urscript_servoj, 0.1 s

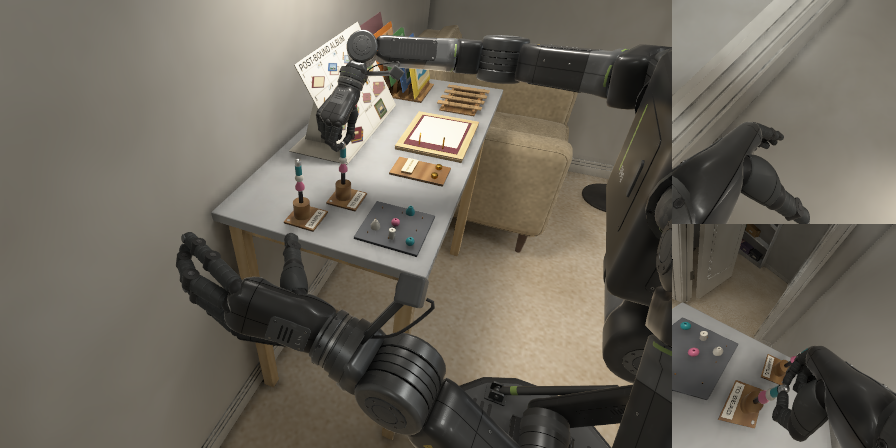R joints 82 29 -75 50 110 -75 -64, 605 -175 146, -1 0 -100, 18 98 0, 2, tips 18 34 105, 18 59 107, 7 44 72, -10 40 64, -21 39 58. L joints -3 35 24 125 45 -23 75, 475 362 336, 76 -65 5, -60 -73 -32, 96, tips 15 12 123, 21 -106 124, 4 -106 125, -13 -107 122, -28 -104 102. Torso joints 316. Base. Camera 221 640 662, 34 -69 -64, -90 -43 -2
servoj([1.4291, 0.5032, -1.3072, 0.8671, 1.9201, -1.3076, -1.1141]) # right
rq_move(249) # right
set_thumb([0.018, 0.034, 0.105]) # right
set_index([0.018, 0.059, 0.107]) # right
set_middle([0.007, 0.044, 0.072]) # right
set_ring([-0.010, 0.040, 0.064]) # right
set_little([-0.021, 0.039, 0.058]) # right
servoj([-0.0545, 0.6116, 0.4141, 2.1764, 0.7860, -0.4036, 1.3144]) # left
rq_move(0) # left
set_thumb([0.015, 0.012, 0.123]) # left
set_index([0.021, -0.106, 0.124]) # left
set_middle([0.004, -0.106, 0.125]) # left
set_ring([-0.013, -0.107, 0.122]) # left
set_little([-0.028, -0.104, 0.102]) # left
set_torso([0.316])
set_base([0.000, 0.000, 0.0000])

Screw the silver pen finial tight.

servoj([1.4298, 0.5031, -1.3079, 0.8683, 1.9191, -1.3066, -1.1115]) # right
rq_move(255) # right
set_thumb([0.018, 0.040, 0.103]) # right
set_index([0.019, 0.053, 0.104]) # right
set_middle([0.007, 0.044, 0.069]) # right
set_ring([-0.010, 0.040, 0.061]) # right
set_little([-0.020, 0.040, 0.056]) # right
set_base([0.000, 0.000, 0.0001])
